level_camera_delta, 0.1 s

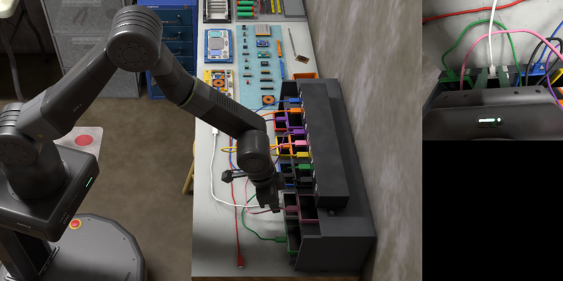R 166 1097 719, 31 95 0, 0 0 100, 22. Camera 1158, 0 76 65, 100 0 0

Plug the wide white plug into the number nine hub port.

R488475495500495501500
